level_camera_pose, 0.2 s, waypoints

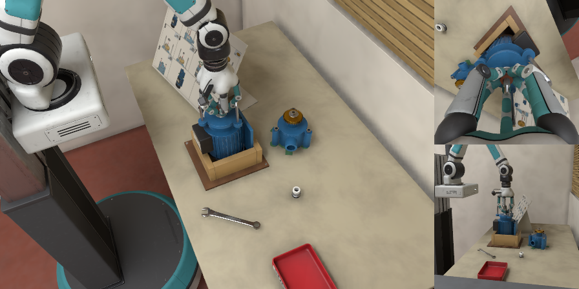R -53 753 725, 0 100 0, -29 0 96, 19, tips 0 -17 147, 16 -6 146, 11 14 147, -10 14 147, -17 -5 146. Base. Camera 973, -6 78 62, 100 8 0
R487688431500600500471500596019t500500500i500500500m500500500r500500500l500500500 B500500500

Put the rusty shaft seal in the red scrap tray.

R487677431500600500471500596005t500514492i483506490m487483488r512484488l517505490
